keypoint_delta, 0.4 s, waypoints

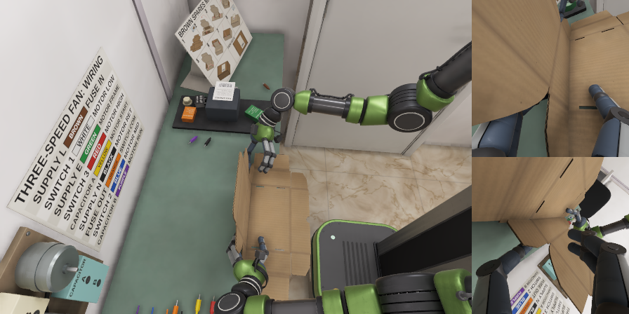R 39 778 440, -20 42 -89, 64 -63 -44, 52, tips 0 -35 145, 12 34 146, -12 34 146. L -13 799 215, -21 39 90, 88 47 1, 55, tips 0 69 144, 12 -5 144, -12 -3 143. Base. Camera 1706, -3 85 53, 100 4 0

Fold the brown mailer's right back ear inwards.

R553500443498535535459516507t500500500i500500500m500500500 L507514499507518494485493498t500520491i500509494m500500501 B500500500
